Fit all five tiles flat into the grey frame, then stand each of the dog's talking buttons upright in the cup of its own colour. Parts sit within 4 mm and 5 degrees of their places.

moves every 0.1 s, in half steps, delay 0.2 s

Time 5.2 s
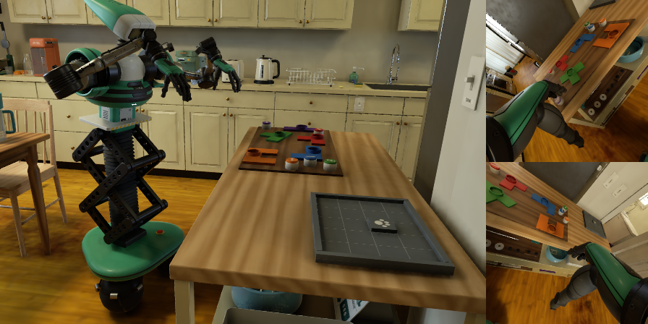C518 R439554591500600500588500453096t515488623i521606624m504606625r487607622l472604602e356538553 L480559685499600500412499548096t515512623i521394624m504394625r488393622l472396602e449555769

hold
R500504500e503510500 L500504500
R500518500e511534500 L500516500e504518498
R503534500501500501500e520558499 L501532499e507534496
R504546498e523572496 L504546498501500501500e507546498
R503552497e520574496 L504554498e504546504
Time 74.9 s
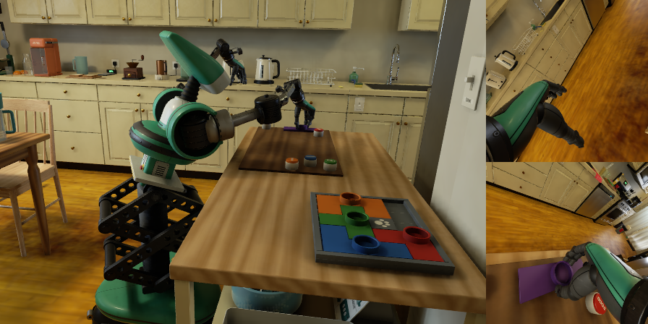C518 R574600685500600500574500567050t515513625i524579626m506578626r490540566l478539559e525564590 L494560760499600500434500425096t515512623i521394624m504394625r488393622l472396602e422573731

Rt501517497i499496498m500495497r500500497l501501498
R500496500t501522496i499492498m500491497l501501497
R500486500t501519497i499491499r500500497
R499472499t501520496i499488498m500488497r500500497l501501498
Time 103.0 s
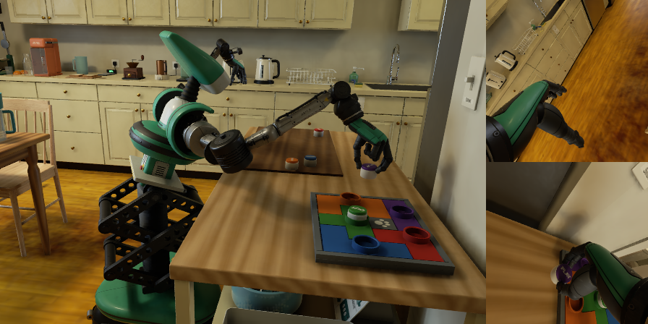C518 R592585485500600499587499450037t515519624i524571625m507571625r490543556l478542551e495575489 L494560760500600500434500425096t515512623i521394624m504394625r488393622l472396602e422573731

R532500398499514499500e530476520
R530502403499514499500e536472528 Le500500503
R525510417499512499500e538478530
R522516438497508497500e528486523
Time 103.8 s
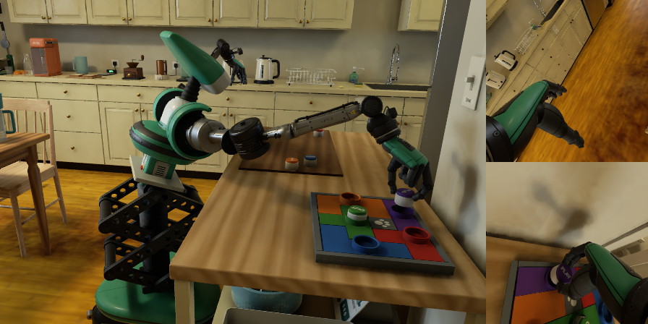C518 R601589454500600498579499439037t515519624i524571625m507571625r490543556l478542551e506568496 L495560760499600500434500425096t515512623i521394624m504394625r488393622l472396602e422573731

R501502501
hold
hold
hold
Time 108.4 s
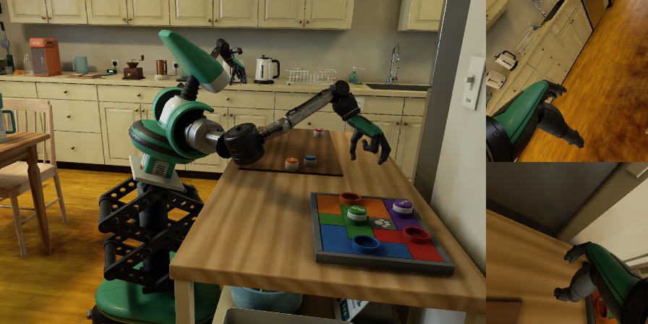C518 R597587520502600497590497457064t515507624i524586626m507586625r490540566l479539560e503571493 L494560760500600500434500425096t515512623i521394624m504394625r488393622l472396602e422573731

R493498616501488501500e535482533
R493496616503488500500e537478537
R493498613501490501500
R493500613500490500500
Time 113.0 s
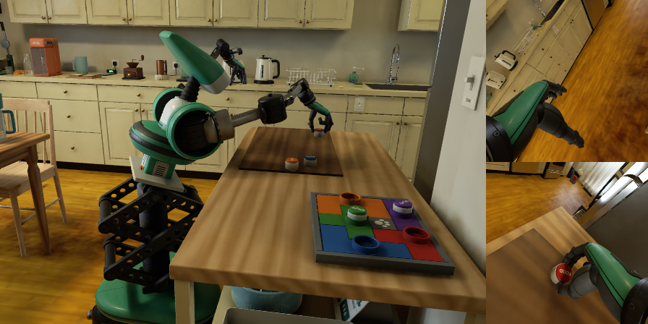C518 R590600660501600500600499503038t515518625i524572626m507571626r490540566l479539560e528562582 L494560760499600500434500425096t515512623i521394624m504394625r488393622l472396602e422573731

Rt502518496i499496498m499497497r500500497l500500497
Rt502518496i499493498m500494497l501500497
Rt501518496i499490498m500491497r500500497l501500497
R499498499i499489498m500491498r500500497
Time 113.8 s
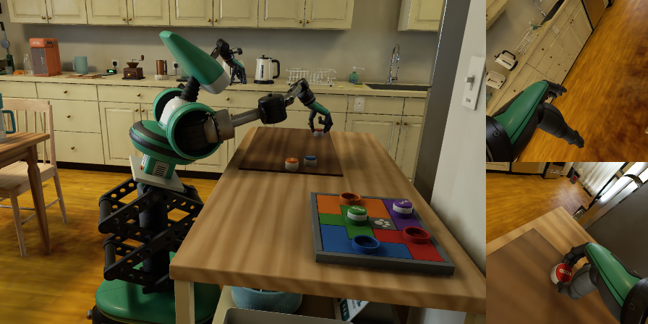C518 R589600660501600500600499503036t515520624i524572625m506571625r490540561l479539555e528562581 L494560760499600500434500425096t515512623i521394624m504394625r488393622l472396602e422573731

hold
R499494499
R499484499i498490498r500501498l500501499
R499464499
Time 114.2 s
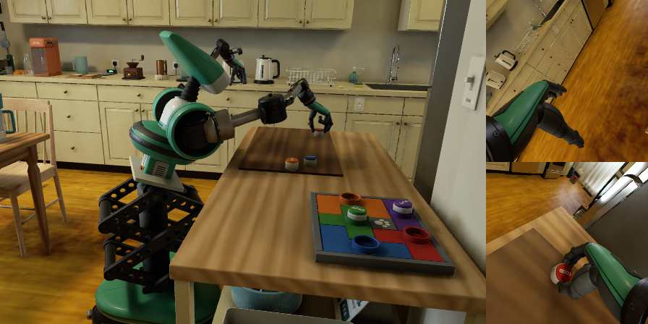C518 R589600660501600500600499503036t515520624i525572625m506571625r490541558l479540553e528562581 L494560760499600500434500425096t515512623i521394624m504394625r488393622l472396602e422573731

R497446500
R497438500r499501499l500501499
R500444500
R500460500
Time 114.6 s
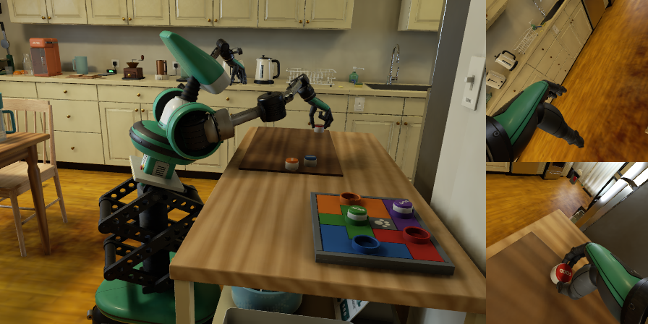C518 R589593660501600500600499503036t515520624i524572625m506571625r490541556l478541552e527560583 L494560760499600500434500425096t515512623i521394624m504394625r488393622l472396602e422573731

R500480500
hold
hold
hold
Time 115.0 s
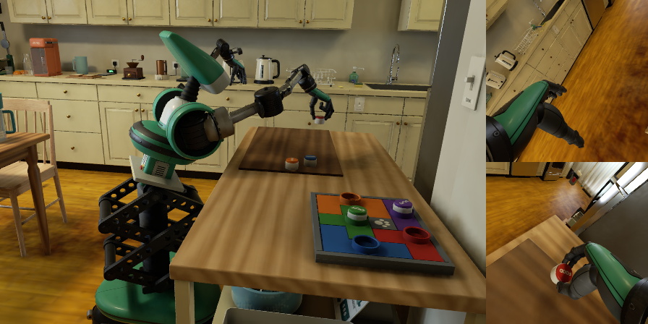C518 R589585660501600500600499503036t515520624i524572625m506571625r490542556l478542551e525556585 L494560760499600500434500425096t515512623i521394624m504394625r488393622l472396602e422573731

B499497500
B494489500
R498498496500498500500 B488477500
R498496490 B482465500
B477457500
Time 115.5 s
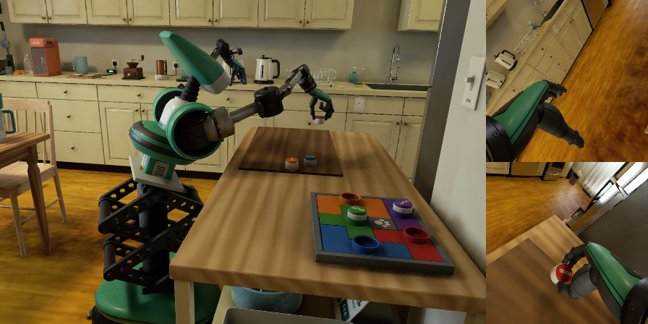C518 R589585658501600499600499503036t515520624i524572625m506571625r490542556l478542551e524556580 L494561758499600499434499425096t515512623i521394624m504394625r488393622l472396602e421573726

B474452500
B474450500
B476452500
B478459499
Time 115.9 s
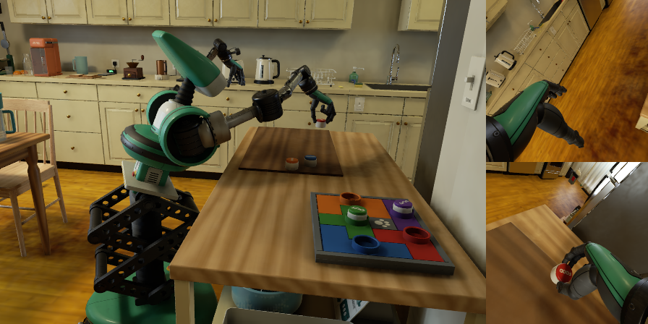C518 R586585635501600500600499504036t515520624i524572625m506571625r490542556l478542551e521556558 L491560736500600500434500425096t515512623i521394624m504394625r488393622l472396602e418573704

B483468499
B489479500
B495490501
hold
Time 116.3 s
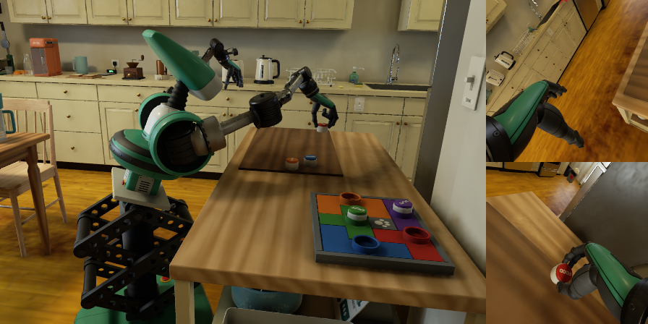C518 R584584617501600500600499504036t515520624i524572625m506571625r490542556l478542551e519556542 L489559717500600500434500425096t515512623i521394624m504394625r488393622l472396602e416573689

hold
hold
hold
R499496483
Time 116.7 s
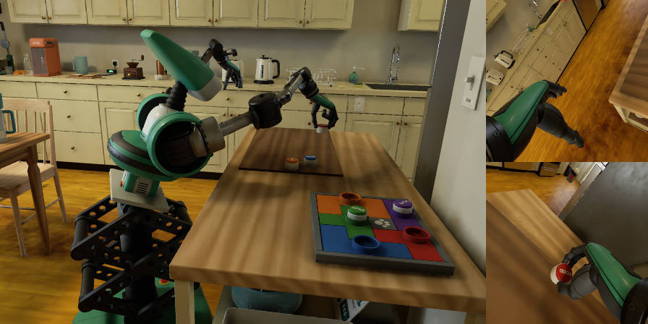C518 R583585617501600500600499504036t515520624i524572625m506571625r490542556l478542551e519556542 L489560717499600500434499425096t515512623i521394624m504394625r488393622l472396602e416573688

R502498469
R505498445500502500500
R506498423
R508498403500502500500
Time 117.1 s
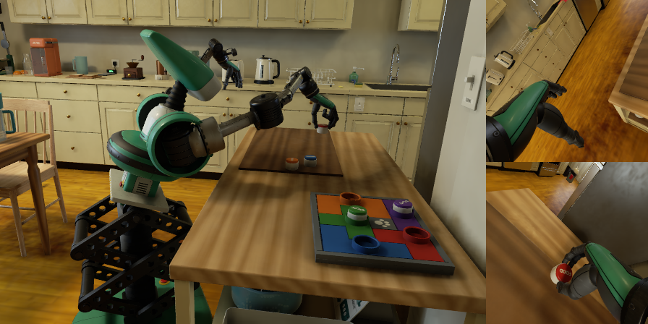C518 R584585612501600500600499504036t515520624i524572625m506571625r490542556l478542551e522556534 L488560717500600500434500425096t515512623i521394624m504394625r488393622l472396602e416573688

R507500392499504501500e517502393
R509500388500504503500e510502395
R507498389e503504399
R509498388499502501500e496508404
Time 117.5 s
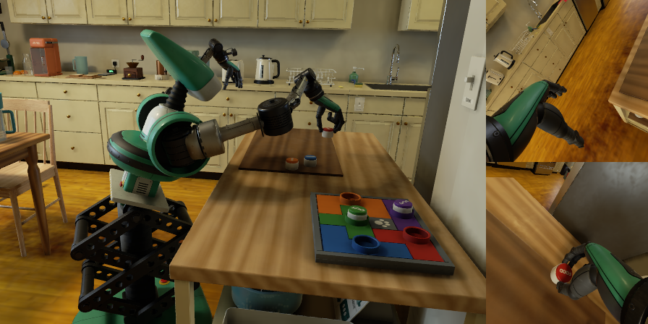C518 R585585595502600500600498502036t515520624i524572625m506571625r490542556l478542551e526557518 L489560717500600500434500425096t515512623i521394624m504394625r488393622l472396602e416573688

R507498387499504501500e489510406
R506498388e484514409
R507500389499502501500e478516412
R509500388500504500500e474512419
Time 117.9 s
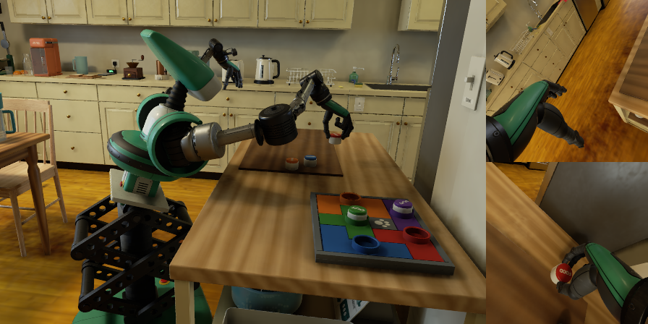C518 R587584568501600500600499499036t515520624i524572625m506571625r490542556l478542551e525559492 L488560717500600500434500425096t515512623i521394624m504394625r488393622l472396602e416573688

R509500388e470512423
R507498389499502501500
R507498389499504501500
R507500389
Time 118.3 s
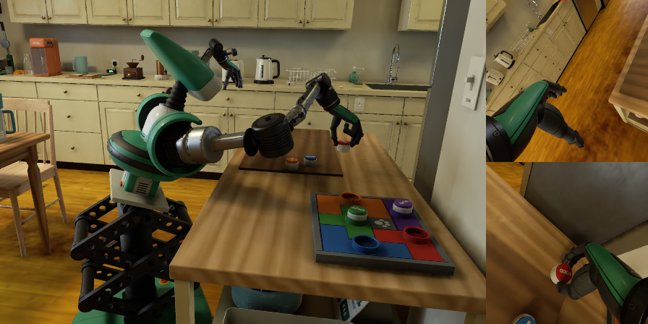C518 R588584548501600500600499497036t515520624i524572625m506571625r490542556l478542551e520562479 L489560717500600500434500425096t515512623i521394624m504394625r488393622l472396602e416573688

R507500389500502500500
R507500389500502500500
R507498389500504500500
R507498389499504501500
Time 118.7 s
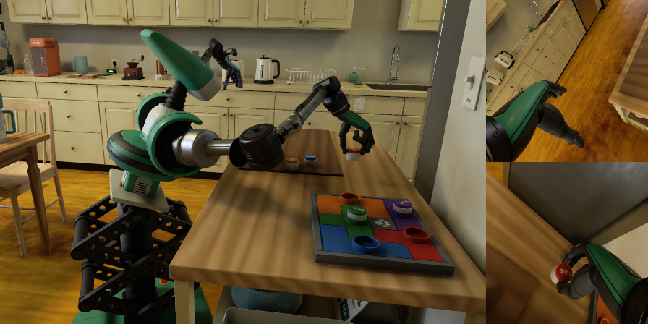C518 R590585521501600500600499495036t515520624i524572625m506571625r490542556l478542551e510567462 L489560717499600500434500425096t515512623i521394624m504394625r488393622l472396602e416573688

R507500389499504501500
R507500389
R507500389500502500500
R507498389500504500500
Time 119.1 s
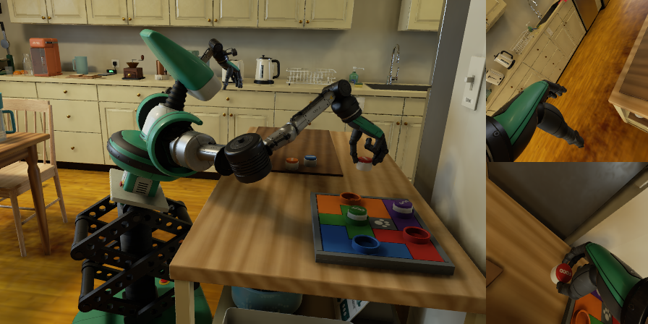C518 R592584501501600499600499493036t515520624i524572625m506571625r490542556l478542551e504570456 L488560717500600500434500425096t515512623i521394624m504394625r488393622l472396602e416573688

R506500388
R507500389500504500500
R507498389
R507498389
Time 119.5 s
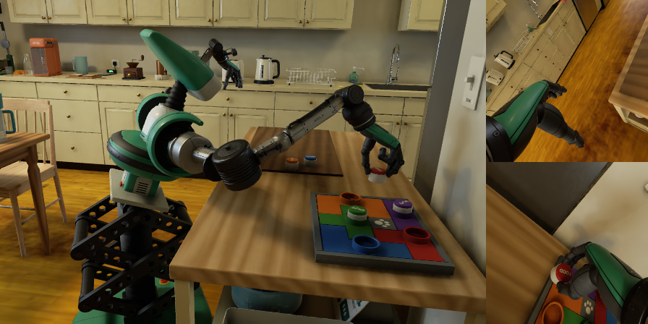C518 R593585475500600499600500491036t515520624i524572625m506571625r490542556l478542551e497573450 L489560717500600500434500425096t515512623i521394624m504394625r488393622l472396602e416573688

R507500389499504499500
R506500391
R507500392499504499500e503488503 Le499500501
R507502395
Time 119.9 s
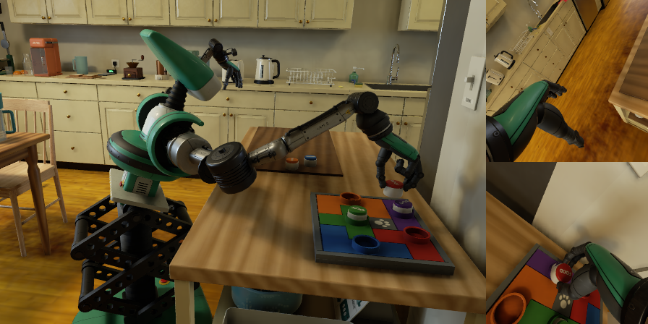C518 R595584454500600499599500489036t515520624i524572625m506571625r490542556l478542551e495573449 L488560717500600500434500425096t515512623i521394624m504394625r488393622l472396602e416573688

R505504404
R504514425500502500500
R505520447
R503520473
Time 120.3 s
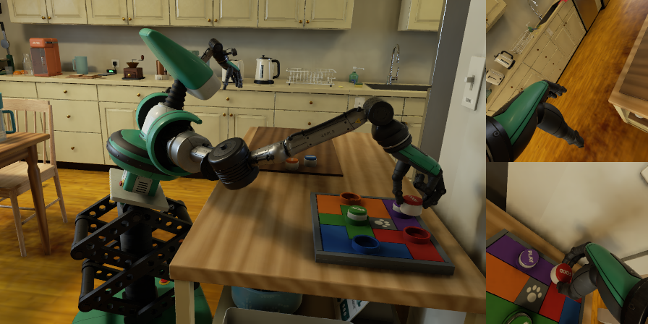C518 R596585430501600499599499487036t515520624i524572625m506571625r490542556l478542551e498570451 L488560717500600500434500425096t515512623i521394624m504394625r488393622l472396602e416573688

R501514490
R500508500
hold
hold
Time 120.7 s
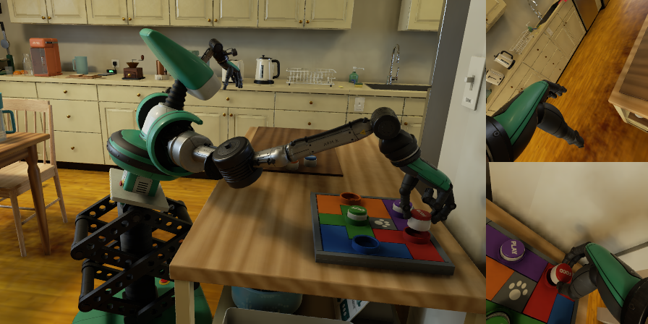C518 R597589424501600499599499486036t515520624i524572625m506571625r490542556l478542551e499571452 L489560717499600500434500425096t515512623i521394624m504394625r488393622l472396602e416573688

hold
R500504500
R499508501
R499508501t500517497i498489498r500501500
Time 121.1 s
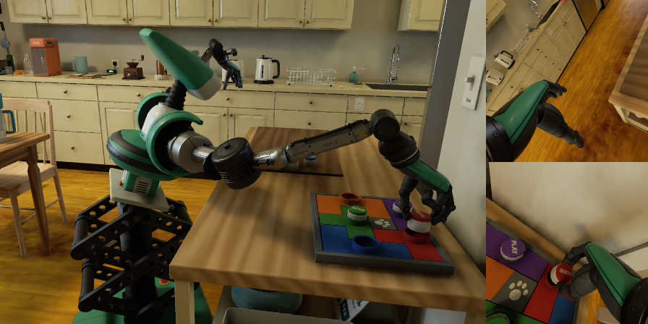C518 R597590425501600499599499486036t515520624i524572625m506571625r490542556l478542551e498571451 L489560717499600500434500425096t515512623i521394624m504394625r488393622l472396602e416573688

hold
R500508500
R499516499
R499520499
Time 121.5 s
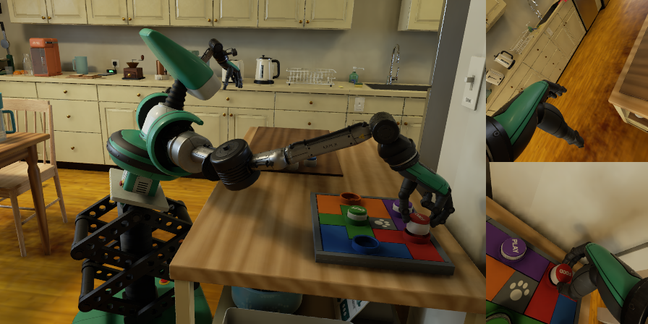C518 R597591425501600499599499486037t514519624i523571626m506570625r490543556l478542551e498572451 L489560717499600500434500425096t515512623i521394624m504394625r488393622l472396602e416573688

R500518500
R500516500
R500510500
R499504499
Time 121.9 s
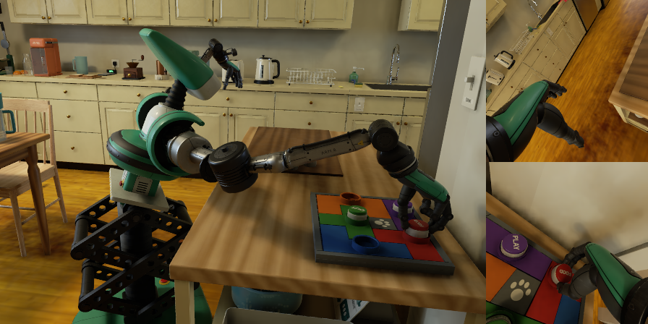C518 R597595425501600499599499486037t514519624i523571626m506570625r490543556l478542551e496573450 L488560717499600500434500425096t515512623i521394624m504394625r488393622l472396602e416573688

hold
L500500500
hold
Rt502514498i499492499m500494498
Rt501505499i500497499m500498499
R501500499t500499500i500501500m500501500
Rt500499500i500501500m500501500
R500496500t500498500i500502500m500502500
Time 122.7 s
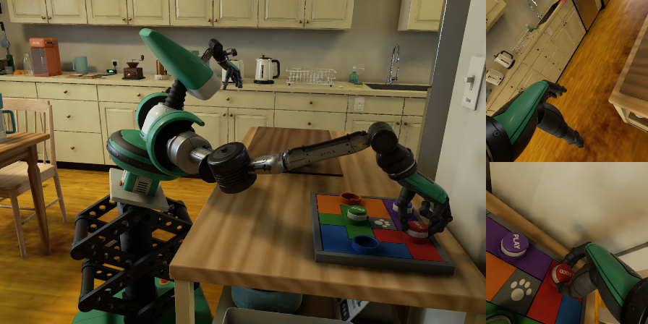C518 R597596425501600499599499486037t514519624i523571626m506571625r490543556l478542551e496573449 L488560717500600500434500425096t515512623i521394624m504394625r488393622l472396602e416573688

R499490499t500498500i500503500m500503500
R500482500t500495500i500507500m500507500r500499501l500499501
R497470503t500491500i500511500m500512500r500500503
R498462511i500510500m500511500r500499504l501498505
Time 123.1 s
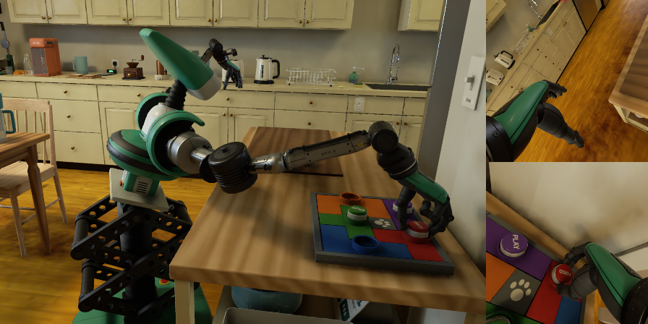C518 R597595424501600499599499486043t514516624i524575626m506574625r490543556l478542551e497573450 L488560717499600500434500425096t515512623i521394624m504394625r488393622l472396602e416573688

R490466537500498500500t501495500r500498507l501499503
R481476564500496500500l501499505
R473488584499494501500r500499504l500499504
R472494597500492500500r500500502l500499504
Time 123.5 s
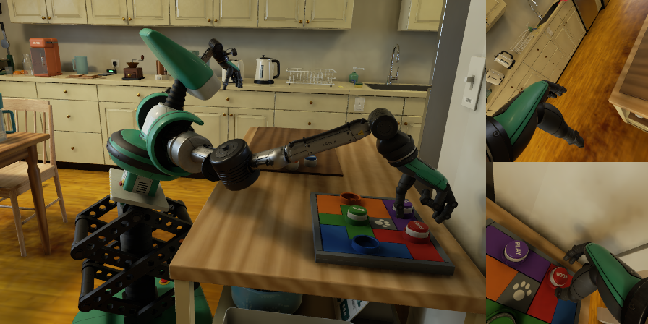C518 R596589428501600499599499487062t514508624i524585626m506585625r490541561l478540555e497572450 L488560717499600500434500425096t515512623i521394624m504394625r488393622l472396602e416573688

R471500604500492500500r500500502
R470500603501492501500
R470500603501490501500
R471500604501490501500
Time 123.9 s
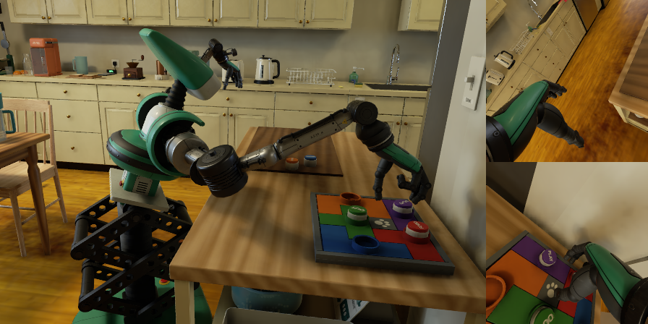C518 R591587447501600498600499492064t515507624i524586626m506586625r490540565l478539559e490574446 L488560717499600500434500425096t515512623i521394624m504394625r488393622l472396602e416573688

R470500606501492501500
R470500606501492501500
R470500603501492501500
R471500602501492501500
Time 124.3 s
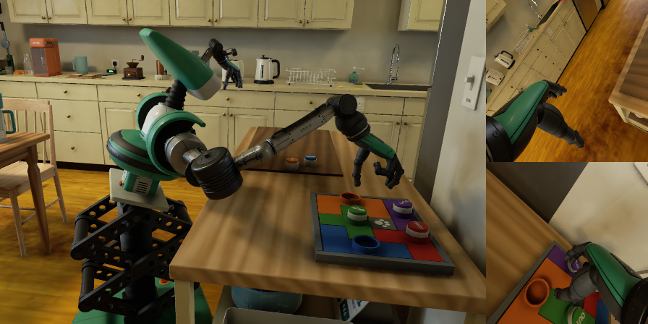C518 R584587469501600498600499498064t515507624i524586626m506586625r490540566l478539559e487575445 L488560717499600500434500425096t515512623i521394624m504394625r488393622l472396602e416573688

R473500603501492501500
R471498604501492501500
R471498604501490501500e529490516
R471500602501490501500e532486519
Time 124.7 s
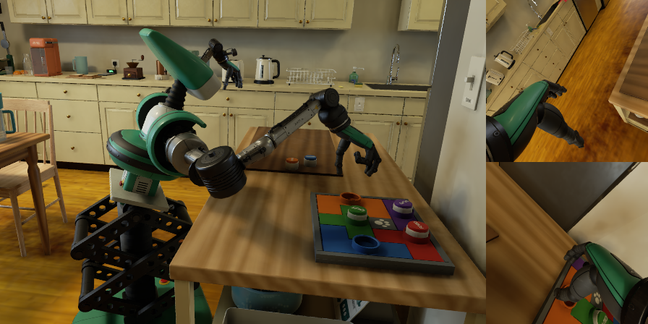C518 R578587491501600499600499503064t515507624i524586626m506586625r490540566l478539559e490574446 L488560717499600500434500425096t515512623i521394624m504394625r488393622l472396602e416573688

R471498602500492500500e535484524 Le503502503
R470500603500492500500
R473498603500492500500
R473498603501492501500
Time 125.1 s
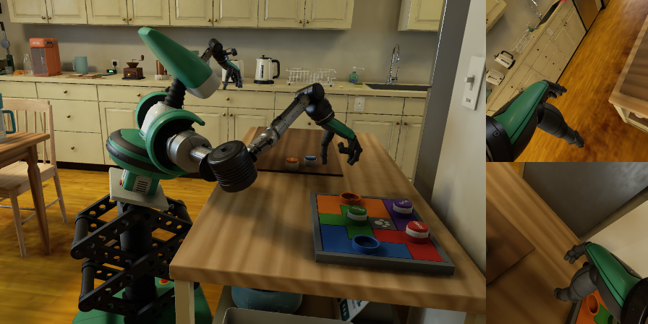C518 R571587516501600499599499510064t515507624i524586626m506586625r490540566l478539559e499571452 L488560717499600500434500425096t515512623i521394624m504394625r488393622l472396602e416573688

R471498602500492500500
R470500603500492500500e547482549
R472504594500492500500e543484551
R478508583503494500500e536488547
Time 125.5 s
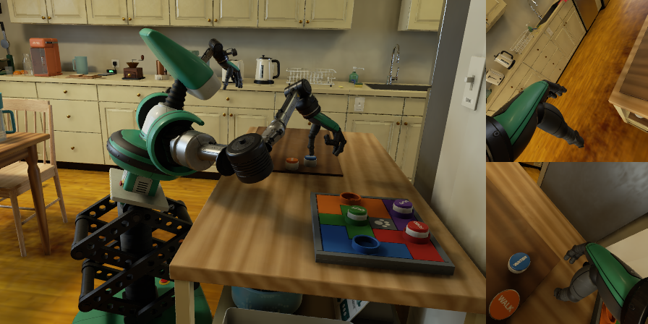C518 R566587535501600499599500516064t515507624i524586626m506586625r490540566l478539559e507569459 L488560717500600500434500425096t515512623i521394624m504394625r488393622l472396602e416573688

R484514561503496500500e525494534
R489516539500496500500
R494516519
R497510506
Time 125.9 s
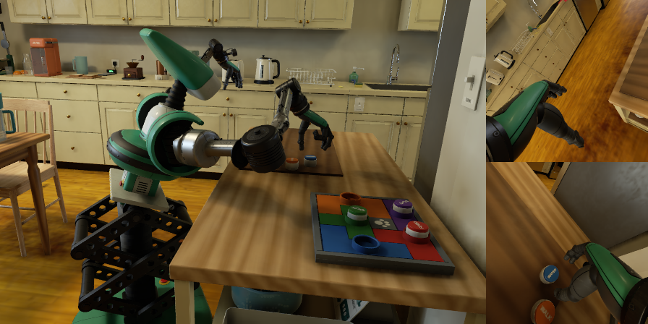C518 R561589552500600500598500520064t515507624i524586626m506586625r490540566l478539559e515567469 L488560717499600500434500425096t515512623i521394624m504394625r488393622l472396602e416573688

R500506500
hold
hold
R499498499
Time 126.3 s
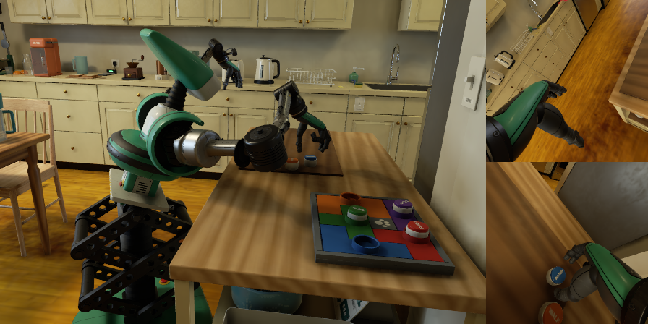C518 R561591555500600499598500521064t515507624i524586626m506586625r490540566l478539559e516567470 L488560717500600500434500425096t515512623i521394624m504394625r488393622l472396602e416573688

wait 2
R501512499
R506526497
R503530497
R501526499
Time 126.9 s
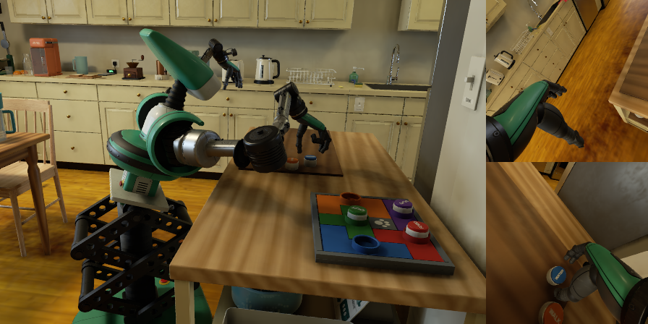C518 R561594554500600499598500521064t515507624i524586626m506586625r490540566l478539559e516568469 L488560717500600500434500425096t515512623i521394624m504394625r488393622l472396602e416573688

R500518500
R500512500
hold
hold
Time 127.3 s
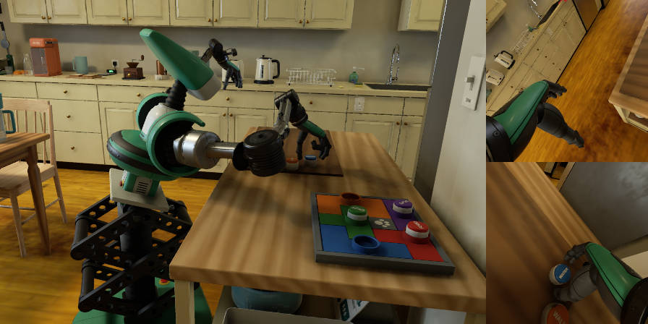C518 R561598554500600499598500521064t515507624i524586626m506586625r490540566l478539559e516570469 L488560717499600500434500425096t515512623i521394624m504394625r488393622l472396602e416573688

hold
R500500500t500506500i500496500m500494500
R500502500501502501500t500511500i500490500m500489500
Rt500512500i500489500m500488500
Rt500511500i500488500m500488500
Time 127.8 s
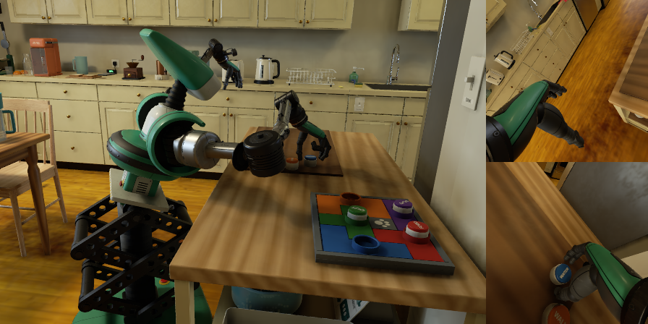C518 R561599554500600500598500520054t515512625i524581626m506580625r490540566l478539559e515570468 L488560717500600500434500425096t515512623i521394624m504394625r488393622l472396602e416573688

Rt500510500i500487500m500488500
Rt500499500i500493500
Rt500505499i499498499m500499499r500500499
Rt501515497i499497498m500499498r500500497l501501498
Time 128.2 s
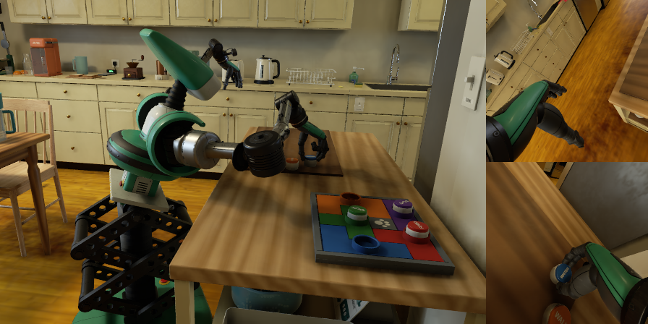C518 R561599554500600500598500520038t515518625i524571626m506570626r490540566l478539559e516570468 L488560717499600500434500425096t515512623i521394624m504394625r488393622l472396602e416573688

Rt502522495i499496498m500498497l501501497
Rt502518496i499493498m500494497r500500497
R499494499t502518496i499488498m500490497r500500497l501501498
R499482499t501516497l501501498
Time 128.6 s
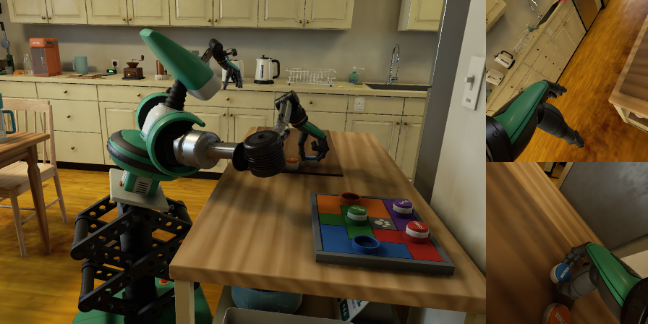C518 R561599554500600500598500520036t515521624i524573625m506572625r490540563l479540557e516570469 L488560717499600500434500425096t515512623i521394624m504394625r488393622l472396602e416573688

R500464500r500500497l500500498
R499444501t501518496m500492498l500500498
R499440480i499491498r500501497l500500498
R501446443e473488467
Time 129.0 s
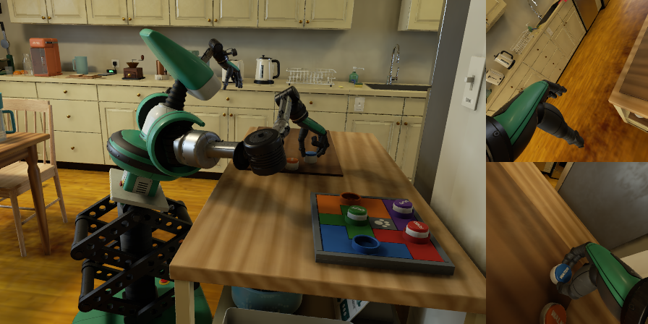C518 R561592554500600500598500520036t515520624i524571626m506570625r490540560l479540554e516568470 L488560717499600500434500425096t515512623i521394624m504394625r488393622l472396602e416573688

R502466412t502519496r500501498l500501498e454502441
R503482397e444510434
R503496391
R505500392r500501499l500501499
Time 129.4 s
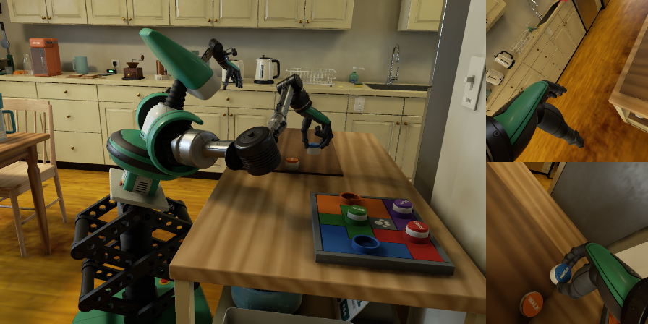C518 R562585538500600500598500520036t515520624i524571626m507570625r490541557l478541552e508568460 L488560717500600500434500425096t515512623i521394624m504394625r488393622l472396602e416573688

R503500391
R504498389
R504500389
R505500392
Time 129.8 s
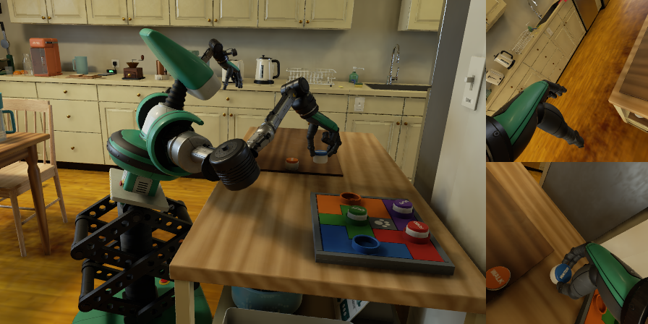C518 R563585515500600500598500520036t515520624i524571626m507570625r490542556l478542551e494573448 L488560717500600500434500425096t515512623i521394624m504394625r488393622l472396602e416573688

R503500391
R503500391
R503498391
R505498392e461514486
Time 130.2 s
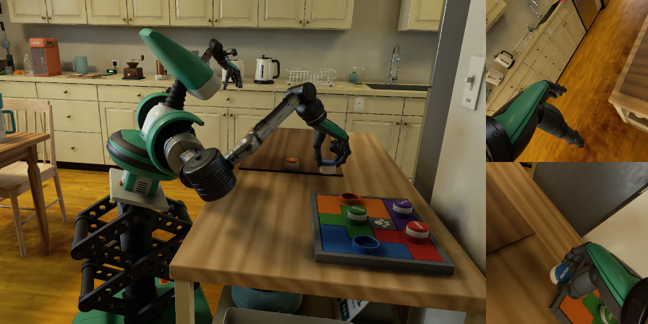C518 R564585492500600500598500520036t515520624i524571626m507570625r490542556l478542551e480576442 L488560717500600500434500425096t515512623i521394624m504394625r488393622l472396602e416573688

R505500392e466516490
R505500392500498500500e471514493
R503500391
R503500391
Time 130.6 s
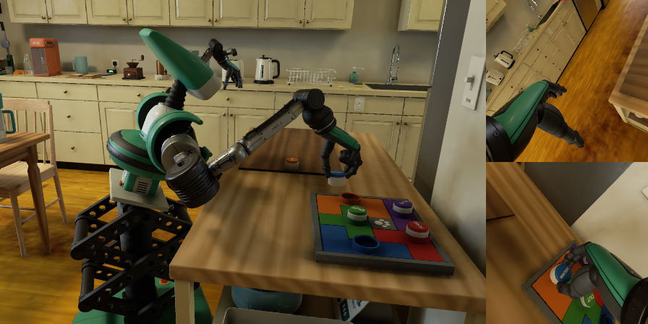C518 R565585472500600500598500520036t515520624i524571626m507570625r490542556l478542551e474578440 L488560717500600500434500425096t515512623i521394624m504394625r488393622l472396602e416573688

R505498392t503519496i498490498r499501499
R505498392
R505500392
R505500392
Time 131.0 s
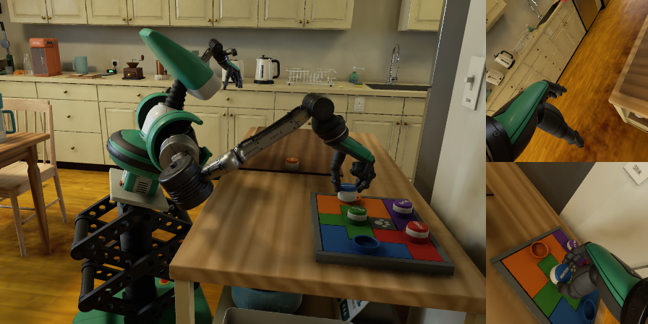C518 R566584449500600500598500521036t516520624i524571626m507570625r490543556l478542551e471579439 L488560717500600500434500425096t515512623i521394624m504394625r488393622l472396602e416573688

R503500394
R503502399
R503510415
R503518438
